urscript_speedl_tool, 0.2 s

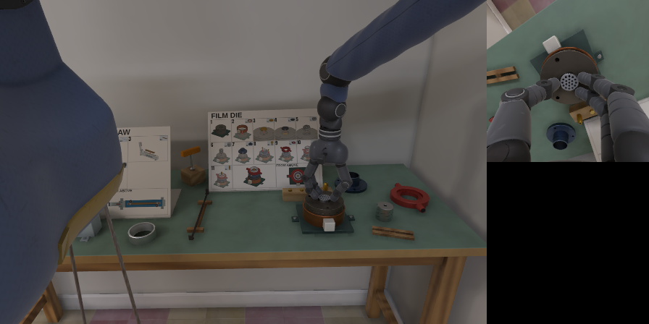R 230 496 863, 0 100 -1, -85 0 53, 30, tips 0 -26 177, 15 27 178, -15 25 178. Base. Camera 1410, -2 41 91, 100 4 0

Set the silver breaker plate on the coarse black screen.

speedl(in_tool([0.000, 0.000, 0.000, 0.00, 0.00, 0.00]), a=5)
rq_move(193)
set_thumb([0.000, -0.014, 0.000])
set_index([0.000, 0.008, 0.000])
set_middle([0.000, 0.008, 0.000])
set_base([0.000, 0.000, 0.00])
